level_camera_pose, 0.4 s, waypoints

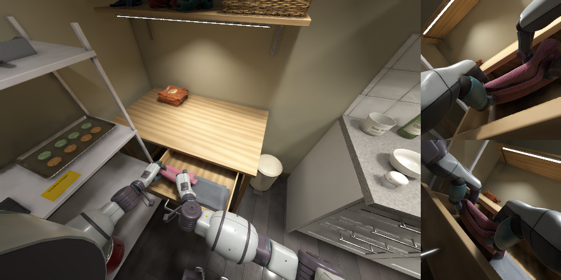R -149 731 352, -12 85 52, -18 -53 83, 8, tips 24 44 153, 31 72 154, 6 71 153. L -282 735 411, 12 86 50, -22 51 -83, 6, tips 22 -45 152, 30 -71 154, 6 -72 153. Base. Head 12 48. Camera 1506, 0 74 67, 100 0 0
R463683338488585552482447583008t500500500i500500500m500500500 L430684353512586550478551417006t500500500i500500500m500500500 B500500500 E500500

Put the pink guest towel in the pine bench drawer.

R462686336489589544479455587000t501527490i499482493m501494498 L428686352510590542478543413000t502474490i499517493m501507498
